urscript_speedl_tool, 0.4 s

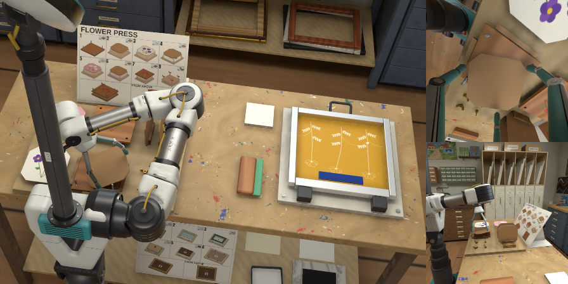R -289 1621 1173, 28 96 9, 6 -11 99, 160, tips 0 -89 201, 73 43 201, -74 43 201. Base. Camera 1695, 4 78 62, 100 -6 0

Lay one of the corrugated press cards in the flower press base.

speedl(in_tool([0.001, -0.001, 0.029, 0.00, -0.02, 0.03]), a=5)
rq_move(6)
set_thumb([0.000, -0.019, -0.007])
set_index([0.030, 0.017, -0.008])
set_middle([-0.029, 0.017, -0.008])
set_base([0.000, 0.000, 0.000])
